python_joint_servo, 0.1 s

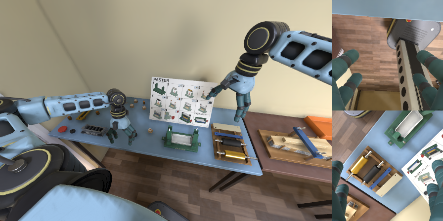R joints 113 10 -98 67 117 -93 -5, 510 -5 348, -4 7 -100, 49 87 4, 112, tips 19 -66 131, 19 66 131, -19 66 131, -19 -66 131. L joints 84 94 -100 121 -83 90 -43, 281 372 135, -32 -13 -94, 37 -93 0, 74, tips 19 45 131, 19 -45 131, -19 -45 131, -19 45 131. Torso joints 717. Base. Camera 125 41 639, 62 33 -71, 48 -88 0
right.servo_j([1.978, 0.178, -1.718, 1.164, 2.034, -1.625, -0.080])
right.gripper.move(0.112)
right.move_thumb(0.019, -0.066, 0.131)
right.move_index(0.019, 0.066, 0.131)
right.move_middle(-0.019, 0.066, 0.131)
right.move_ring(-0.019, -0.066, 0.131)
left.servo_j([1.474, 1.648, -1.751, 2.119, -1.445, 1.565, -0.743])
left.gripper.move(0.074)
left.move_thumb(0.019, 0.045, 0.131)
left.move_index(0.019, -0.045, 0.131)
left.move_middle(-0.019, -0.045, 0.131)
left.move_ring(-0.019, 0.045, 0.131)
torso.move(0.717)
base.move(0.000, 0.000, 0.000)

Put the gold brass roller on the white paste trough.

right.servo_j([1.693, 0.396, -1.708, 1.292, 1.759, -1.477, 0.219])
left.servo_j([1.475, 1.651, -1.751, 2.120, -1.445, 1.567, -0.744])
left.gripper.move(0.075)
left.move_thumb(0.019, 0.046, 0.131)
